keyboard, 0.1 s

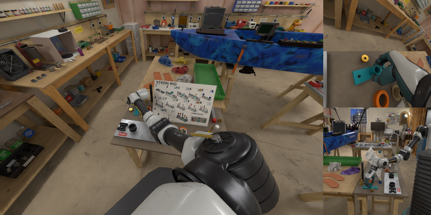R -201 656 617, 0 100 0, -63 1 77, 24, tips 16 27 124, 24 66 125, 6 66 126, -10 40 60, -21 40 54. Base. Head -41 47. Camera 1546, 0 73 68, 100 0 0

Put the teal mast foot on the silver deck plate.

> r6 s1 x15 thumb 0 1 0 ring 0 1 -1
